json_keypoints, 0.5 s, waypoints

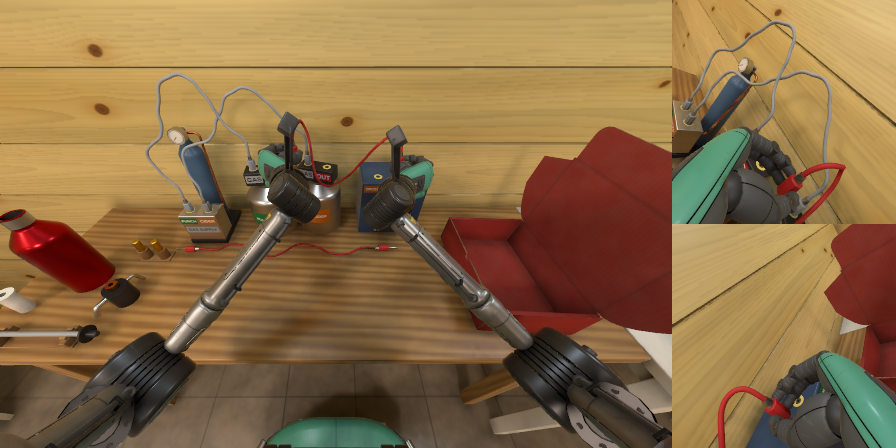R 614 -153 261, 95 15 -26, 16 -99 0, 13, tips 15 34 124, 23 61 125, 7 61 125, -10 43 56, -22 42 51. L 617 100 285, 92 -31 -22, -31 -95 2, 13, tips 15 -33 124, 24 -61 125, 6 -61 125, -10 -43 56, -22 -42 51. Base. Head 0 38. Camera 130 0 525, 72 0 -69, 0 -100 0
{"right": {"points": [499.8, -171.7, 291.9, 611.7, -137.2, 261.1, 617.0, -169.4, 261.2], "thumb": [15.2, 33.5, 124.0], "index": [23.4, 61.3, 125.2], "middle": [6.7, 61.0, 124.8], "ring": [-10.2, 42.7, 55.6], "little": [-22.2, 42.0, 51.0]}, "left": {"points": [506.3, 137.7, 311.8, 612.0, 84.7, 285.8, 622.4, 115.8, 285.1], "thumb": [14.9, -33.2, 124.2], "index": [23.6, -61.0, 125.1], "middle": [5.9, -60.9, 124.8], "ring": [-9.9, -43.2, 55.8], "little": [-21.7, -42.2, 51.1]}, "base": [0.0, 0.0, 0.000], "head": [0.001, 0.664]}

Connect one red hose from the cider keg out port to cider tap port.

{"right": {"points": [520.5, -154.4, 284.5, 634.1, -125.6, 256.6, 637.4, -145.7, 256.6], "thumb": [18.3, 57.4, 114.4], "index": [21.7, 49.0, 120.4], "middle": [5.4, 50.2, 120.0], "ring": [-10.6, 42.1, 56.1], "little": [-21.6, 41.5, 51.1]}, "left": {"points": [506.1, 138.4, 311.9, 613.8, 91.3, 285.7, 620.2, 110.2, 285.4], "thumb": [16.7, -57.4, 114.6], "index": [21.6, -48.5, 120.4], "middle": [5.4, -49.8, 120.1], "ring": [-10.2, -42.6, 55.8], "little": [-21.0, -41.4, 50.9]}, "base": [0.1, -0.1, 0.000], "head": [0.001, 0.663]}
